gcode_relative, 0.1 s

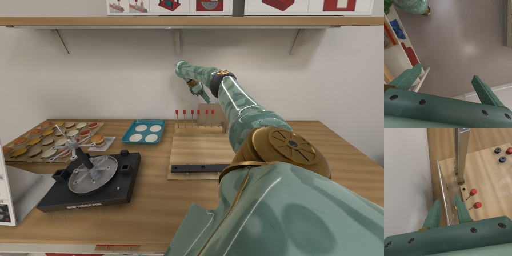R 368 -709 1105, -54 -32 -78, -52 85 1, 30. L 449 601 1245, 0 1 -100, -1 100 1, 110. Base. Head -59 38. Camera 96 -74 1430, 40 -68 -61, -86 -51 0

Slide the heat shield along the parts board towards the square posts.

T1 G91 G1 X-0.8 Y-3.3 Z-2.0
